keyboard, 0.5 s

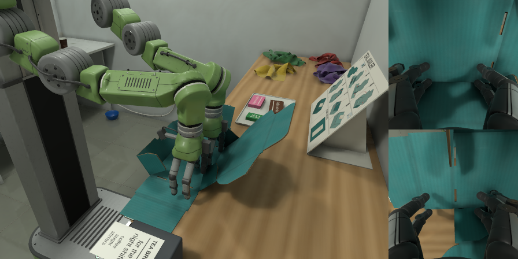R -4 481 549, 0 100 1, 40 0 92, 91, tips 18 -53 147, 18 54 147, -18 52 147, -18 -53 147. L 57 499 680, 0 100 0, 40 0 92, 90, tips 19 53 146, 18 -53 146, -18 -53 146, -18 53 147. Base. Camera 1317, 1 51 86, 100 -2 0

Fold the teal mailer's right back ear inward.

R> a17 r12 s38 k1 l2 middle 0 1 -1 L> x2
